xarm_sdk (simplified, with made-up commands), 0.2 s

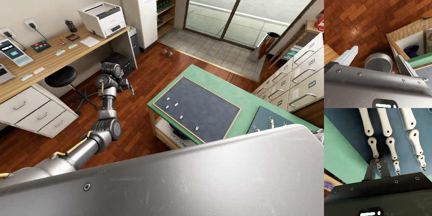R 84 -825 29, 0 0 -100, 95 30 0, 15. L 614 154 70, 0 0 -100, 0 -100 0, 110. Base. Camera 116 -14 662, 50 -10 -86, -20 -98 0
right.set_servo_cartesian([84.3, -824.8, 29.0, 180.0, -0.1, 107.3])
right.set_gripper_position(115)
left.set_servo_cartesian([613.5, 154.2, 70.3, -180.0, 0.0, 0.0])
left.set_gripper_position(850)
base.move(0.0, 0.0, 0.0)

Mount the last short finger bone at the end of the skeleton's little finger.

right.set_servo_cartesian([83.4, -824.8, 28.7, 179.9, -0.1, 107.3])
right.set_gripper_position(231)
left.set_servo_cartesian([613.8, 154.2, 70.3, -180.0, 0.0, 0.0])
base.move(0.0, -0.1, 0.0)
